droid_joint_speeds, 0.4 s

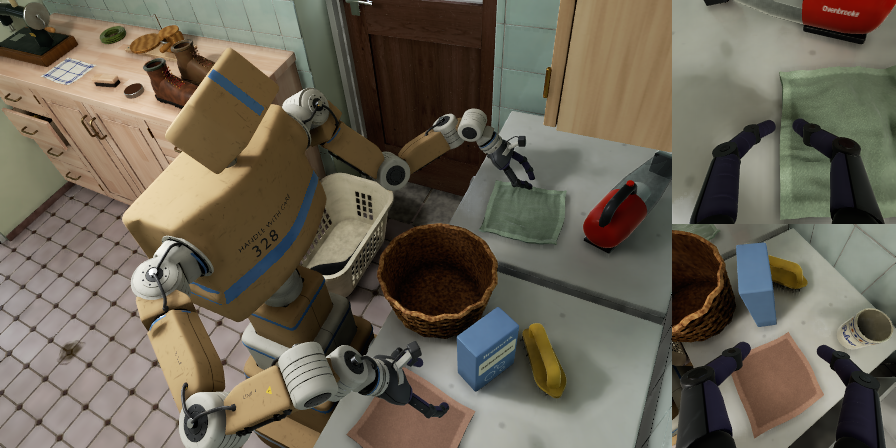R joints 80 37 -50 87 -84 -8 173, 530 -190 202, 40 47 -79, 77 -64 0, 78, tips 0 -48 146, 0 47 147. L joints 34 11 54 80 -50 -74 90, 529 539 36, 68 6 -74, 8 -100 0, 19, tips 0 18 146, 0 -18 147. Torso joints 511. Camera 727 -561 1139, -43 52 -74, 87 46 -18

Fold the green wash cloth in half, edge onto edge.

[0.00, 0.00, 0.00, 0.00, 0.00, 0.00, 0.00, 0.38, 0.000, 0.000, 0.000, 0.000, 0.000, 0.000, 0.00, 0.01, 0.00, -0.01, 0.01, 0.01, -0.01, 0.85, 0.000, 0.000, 0.000, 0.000, 0.000, 0.000, 0.000]
